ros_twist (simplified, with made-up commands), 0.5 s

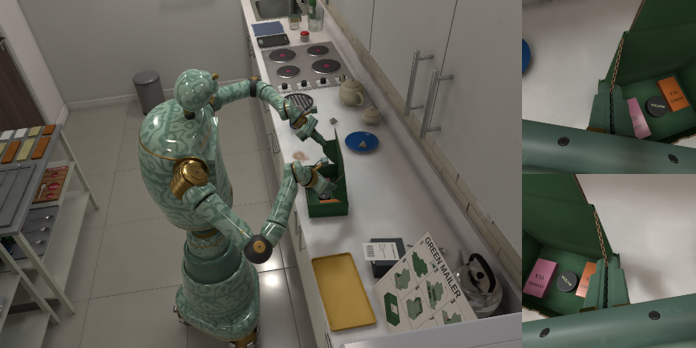R 546 -130 183, 69 30 -66, 44 -90 5, 2. L 550 135 183, 69 -31 -66, -45 -89 -6, 2. Base. Camera 335 -1267 1273, -3 75 -66, 100 -3 -8

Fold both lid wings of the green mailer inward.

right_twist: {linear: {x: -0.040, y: 0.037, z: -0.022}, angular: {x: 0.13, y: -0.30, z: -0.64}}
right_gripper: {position: 0.000}
left_twist: {linear: {x: -0.040, y: -0.033, z: -0.025}, angular: {x: -0.14, y: -0.29, z: 0.62}}
left_gripper: {position: 0.000}
cmd_vel: {linear: {x: 0.000, y: 0.000}, angular: {z: 0.000}}
